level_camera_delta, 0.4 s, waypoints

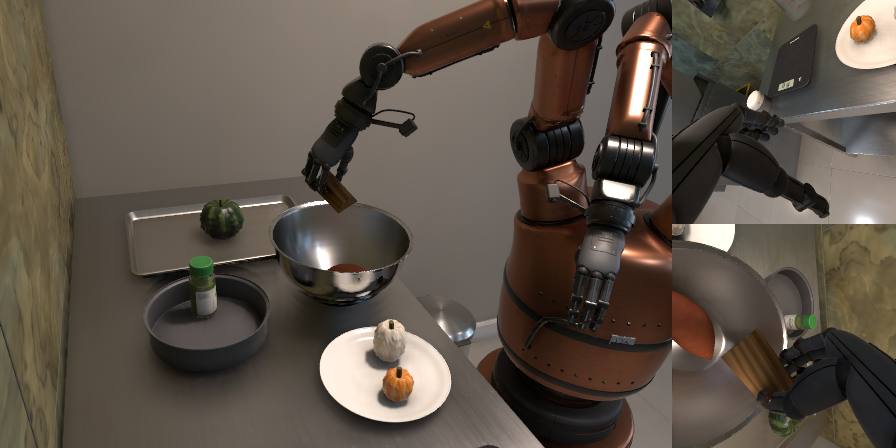R 14 377 851, -2 91 42, -69 29 -66, 26, tips 13 19 104, 18 59 105, 3 57 105, -10 55 102. L 386 450 635, 0 100 0, 39 0 92, 81, tips 13 10 103, 18 -89 104, 3 -89 105, -11 -90 102. Camera 590, 3 47 88, 100 -6 0

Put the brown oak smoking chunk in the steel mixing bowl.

R536530539506499498486t501516496i500490498m500496499r500498499 L500500500500500500500
